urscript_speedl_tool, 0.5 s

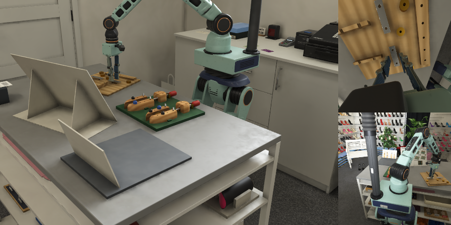R -287 589 1814, 0 100 0, 51 0 86, 33. Base. Camera 638, 0 40 92, 100 -1 0

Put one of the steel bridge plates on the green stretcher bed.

speedl(in_tool([0.000, 0.000, 0.015, 0.00, 0.00, 0.00]), a=5)
rq_move(195)
set_base([0.000, 0.000, 0.000])
